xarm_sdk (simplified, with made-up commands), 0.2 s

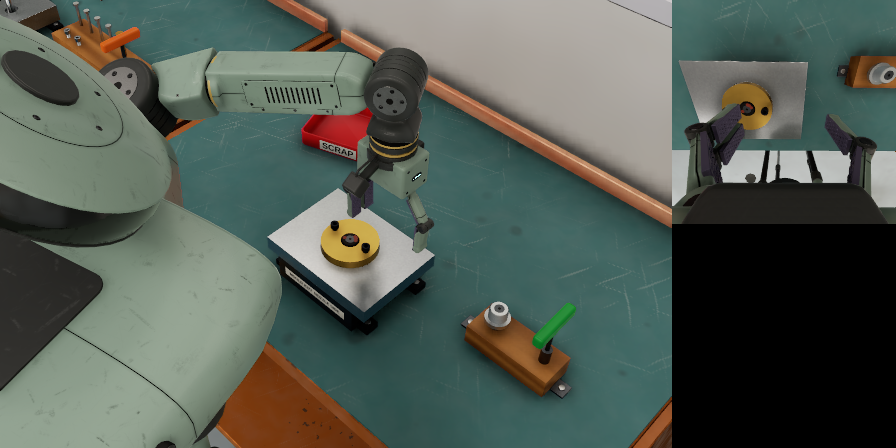R 589 -94 155, 0 -1 -100, -25 -97 1, 102. Base. Camera -151 -450 1006, 60 36 -72, 51 -86 -1
arm.set_servo_cartesian([589.2, -94.1, 155.3, 179.6, 0.1, -14.3])
arm.set_gripper_position(723)
base.move(0.0, 0.0, 0.0)

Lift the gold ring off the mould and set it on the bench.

arm.set_servo_cartesian([593.5, -46.3, 147.3, 180.0, 0.4, -14.3])
arm.set_gripper_position(794)
